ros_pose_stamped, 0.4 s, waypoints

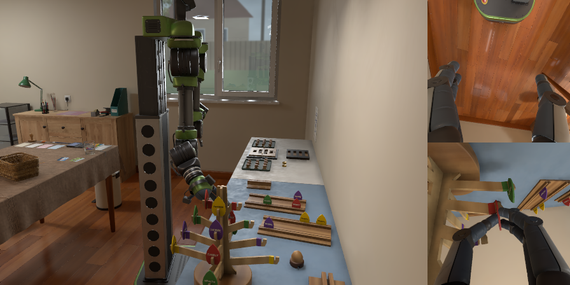R 266 -677 941, 68 -3 -73, 10 99 5, 0, tips 0 -7 144, 12 6 146, -12 7 146. L 16 422 887, 0 0 -100, -100 0 0, 126, tips 0 75 145, 12 -74 147, -12 -74 147. Base. Camera 273 -1616 1404, -5 97 -24, 100 5 0
right_pose: {position: {x: 0.2657, y: -0.6773, z: 0.9409}, orientation: {x: 0.055, y: 0.929, z: 0.007, w: 0.366}}
right_gripper: {position: 0.0000}
right_thumb: {thumb_x: 0.0000, thumb_y: -0.0069, thumb_z: 0.1438}
right_index: {index_x: 0.0115, index_y: 0.0065, index_z: 0.1460}
right_middle: {middle_x: -0.0115, middle_y: 0.0068, middle_z: 0.1458}
left_pose: {position: {x: 0.0161, y: 0.4220, z: 0.8868}, orientation: {x: 0.707, y: -0.707, z: 0.000, w: 0.001}}
left_gripper: {position: 0.1261}
left_thumb: {thumb_x: 0.0000, thumb_y: 0.0752, thumb_z: 0.1454}
left_index: {index_x: 0.0115, index_y: -0.0741, index_z: 0.1465}
left_middle: {middle_x: -0.0115, middle_y: -0.0741, middle_z: 0.1465}
base: {forward: 0.0000, left: 0.0000, turn_left: 0.000}

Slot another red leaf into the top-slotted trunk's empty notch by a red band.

right_pose: {position: {x: 0.2619, y: -0.6764, z: 0.9435}, orientation: {x: 0.066, y: 0.929, z: -0.022, w: 0.364}}
right_gripper: {position: 0.0042}
right_thumb: {thumb_x: 0.0000, thumb_y: -0.0115, thumb_z: 0.1435}
right_index: {index_x: 0.0115, index_y: 0.0109, index_z: 0.1457}
right_middle: {middle_x: -0.0115, middle_y: 0.0111, middle_z: 0.1454}
left_pose: {position: {x: 0.0163, y: 0.4215, z: 0.8871}, orientation: {x: 0.707, y: -0.707, z: -0.001, w: 0.000}}
